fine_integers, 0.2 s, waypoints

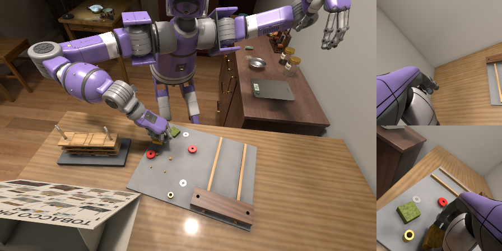R 420 -192 881, 0 1 -100, 49 87 1, 35, tips 15 21 124, 24 70 126, 6 71 125, -10 40 62. L 419 300 1215, 0 0 -100, -100 0 0, 96, tips 15 12 123, 21 -106 124, 4 -106 125, -13 -107 122. Base. Camera 837 -228 1438, -61 22 -76, 29 96 4
41980,-19211,88094,8032,30349,97,3507,1502,2059,12440,2365,7035,12550,590,7097,12521,-991,4048,6241,41921,30022,121471,-22231,22198,5,9600,1506,1200,12308,2107,-10566,12423,399,-10620,12530,-1252,-10688,12155,0,0,0

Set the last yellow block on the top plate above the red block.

41678,-21413,91430,10142,29703,98,2046,1608,3762,12120,2279,6164,12373,600,6365,12283,-991,4047,5970,41895,30010,121486,-22228,22194,4,9600,1506,1200,12308,2107,-10566,12423,399,-10620,12530,-1252,-10688,12155,-18,-6,0
